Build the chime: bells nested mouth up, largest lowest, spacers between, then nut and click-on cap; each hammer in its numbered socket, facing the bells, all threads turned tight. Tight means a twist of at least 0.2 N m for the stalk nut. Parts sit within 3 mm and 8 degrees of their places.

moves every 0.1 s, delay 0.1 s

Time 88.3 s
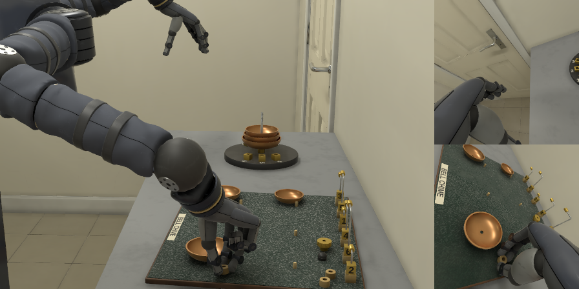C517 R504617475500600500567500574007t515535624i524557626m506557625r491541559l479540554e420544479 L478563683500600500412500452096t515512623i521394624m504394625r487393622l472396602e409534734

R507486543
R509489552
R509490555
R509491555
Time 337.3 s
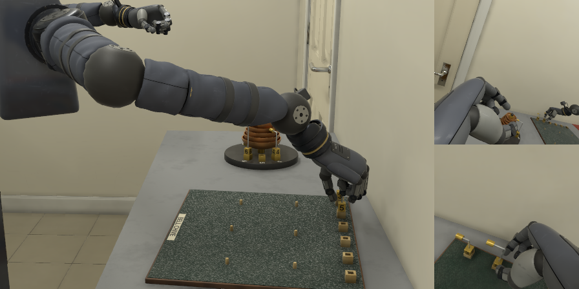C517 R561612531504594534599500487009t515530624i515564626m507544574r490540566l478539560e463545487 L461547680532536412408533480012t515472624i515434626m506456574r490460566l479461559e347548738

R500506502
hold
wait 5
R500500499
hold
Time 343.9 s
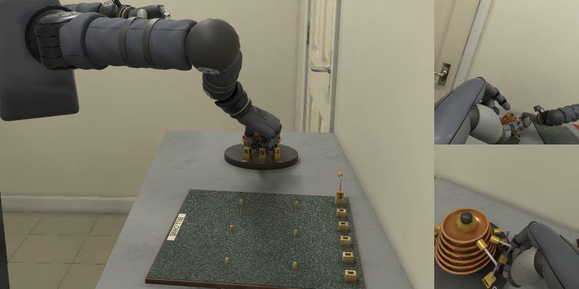C517 R528613613500593536600501496003t516534624i516557625m507545563r490543556l478542551e499539522 L461547680532536412408533480012t515472624i515434626m506456574r490460566l479461559e347548738

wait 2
Rt501507498i501494498
Rt500499500i500499500
Rt500498500i500501500
Rt500497500i500502500
Rt500497500i500503500
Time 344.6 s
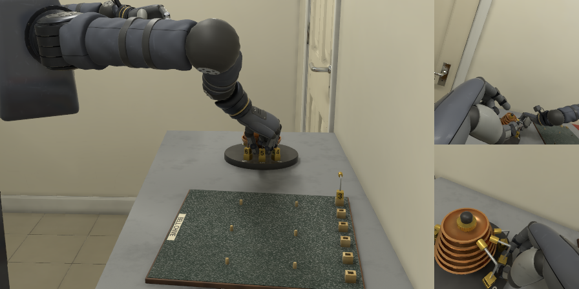C517 R528613613500593536600501496006t515531624i516559626m507545563r490543556l478542551e499539522 L460547680532536412408533480012t515472624i515434626m506456574r490460566l479461559e347548738

hold
Rt499500500i499504500m500499503r500498502l500499502
Rt500501500r500499504l500499503
R500496496m500499507r500497505l501498505
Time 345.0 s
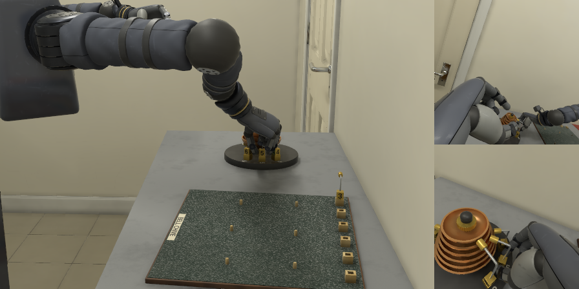C517 R528613613500593536600501496009t515529624i515562626m507545565r490542557l478542552e499539522 L460547680532536412408533480012t515472624i515434626m506456574r490460566l479461559e347548738

R499490489m499500505r500499506l500499503
R499478485m499501504l501498503
R499465485t500499500m500500502r500501503l501499503e486485480
R500455488m500500502r500500502l501499503
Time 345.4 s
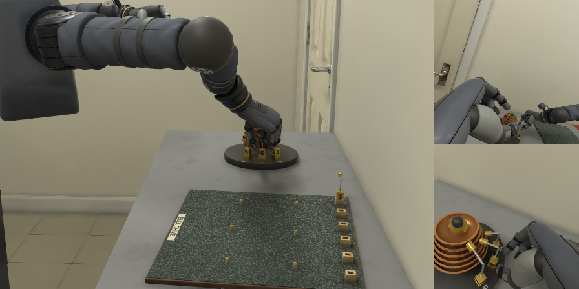C517 R528607609500593536600501496009t515530624i515564626m506544571r490540564l478539557e496537517 L461547680531536412408533480012t515472624i515434626m506456574r490460566l479461559e347548738

R500451490m500500502r500500502
R500450489m500500502l500500501
R501449487
R505464480500501501500m500500501
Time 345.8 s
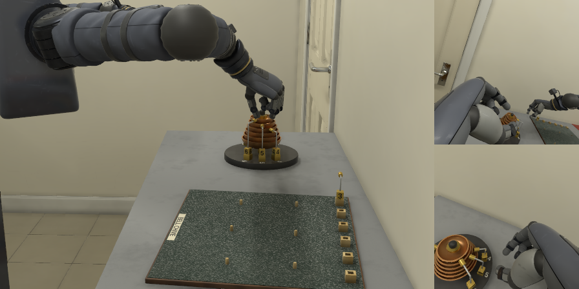C517 R528586604501593536600501496010t515529624i515564626m506544573r490540566l479539559e490531509 L461547680532536412408533480012t515472624i515434626m506456574r490460566l479461559e347547738

R511488468499503501500m500500501
R517511461498505500500
R518525460498505500500
R518531460499505501500
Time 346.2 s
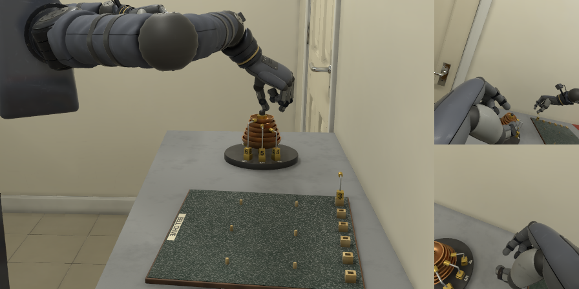C517 R533583591502594534600501491010t515529624i515564626m506544574r490540566l479539559e482534500 L460547680532536412408533480012t515472624i515434626m506456574r490460566l479461559e347547738

R516530459499505500500
R512525457498506500500
R507519453498506500500
R501509451498506500500e466516481
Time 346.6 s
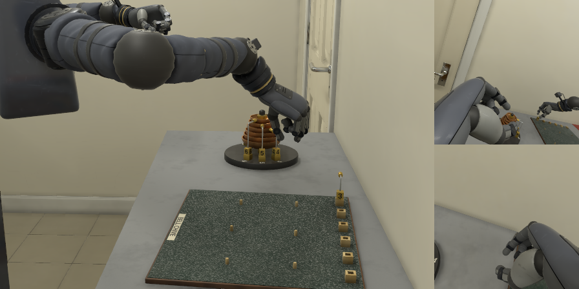C517 R540595573503595532599502484010t515529624i515564626m506544574r490541566l479539559e473540493 L461547680532536412408533480012t515472624i515434626m506456574r490460566l479461559e347547738

R493499450498507500500e461520482
R486489452498507501500e458522483
R481481456498506501500
R478478459498505501500
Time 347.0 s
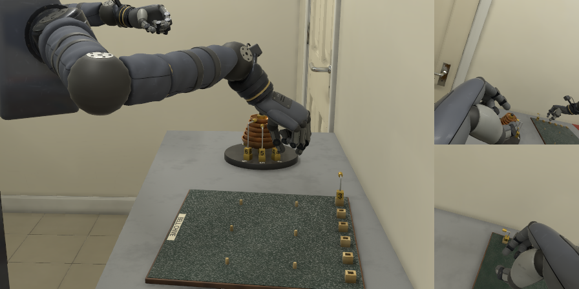C517 R537593551506595529597502474010t515529624i515564626m506544574r490541566l479539559e457548484 L461547680531536412408533480012t515472624i515434626m506456574r490460566l479461559e347548738

R478477461498505500500
R481480467498504500500
R485485475498503501500
R491491484499502501500e487507499
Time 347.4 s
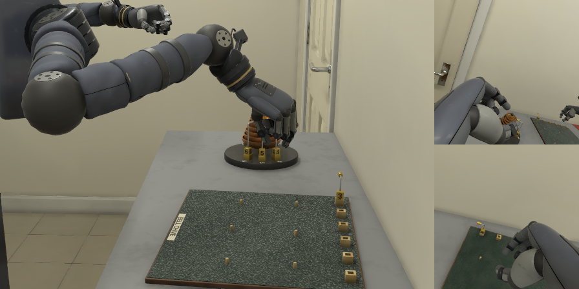C517 R528584536508596527595501468010t515529624i515564626m506544574r490541566l479539559e441554481 L460547680532536412408533480012t515472624i515434626m506456574r490460566l479461559e347548738

R497496493e495506500
hold
hold
R500500501
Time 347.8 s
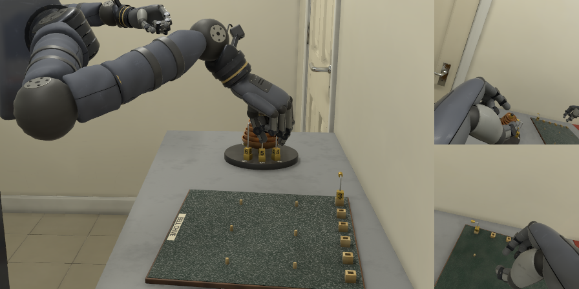C517 R527583533508596526594502467010t515529624i515564626m506544574r490541566l479539559e437557481 L461547680532536412408533480012t515472624i515434626m506456574r490460566l479461559e347548738

B500500504
B500500515
B500500532
R500500502 L499500501 B500500548
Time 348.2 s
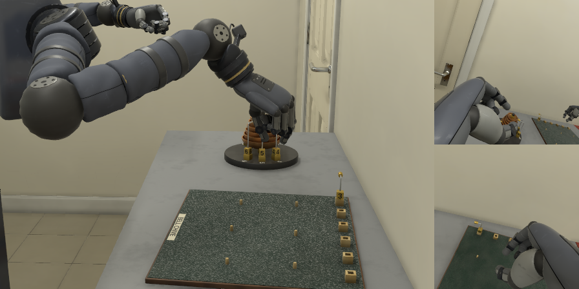C517 R529583537507596526595502469010t515529624i515564626m506544574r490541566l479539559e439556481 L458547682534536413408533478012t515472624i515434626m506456574r490460566l479461559e345548737

B500500559
R500499502 B500500567
L499500501 B500500570
B500500570
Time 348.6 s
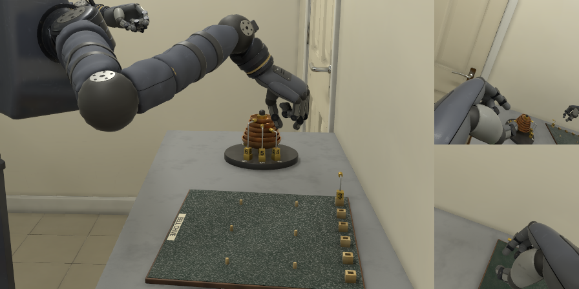C517 R538583564502596527599502487010t515529624i515564626m506544574r490541566l479539559e459556492 L443547694549536420414533462012t515472624i515434626m506456574r490460566l479461559e323548729

R500500500 B500500565
B500500556
R500500499 L500499499 B500500543
L501499499 B500500527
